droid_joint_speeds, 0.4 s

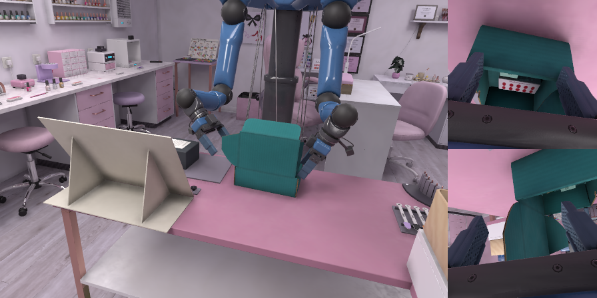R joints 8 11 94 48 -90 -71, 554 -114 126, 27 72 -65, -94 35 0, 94. L joints 7 17 87 27 -108 -92, 530 175 81, -2 -43 -90, 100 -4 -1, 94. Torso joints 708. Base. Camera 1536 164 546, -89 -25 -39, -28 96 4

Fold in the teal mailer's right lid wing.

[-0.01, 0.01, -0.03, 0.00, 0.02, -0.01, 0.00, 0.00, 0.00, 0.00, 0.00, 0.00, 0.00, 0.00, 0.000, 0.000, 0.000, 0.000]
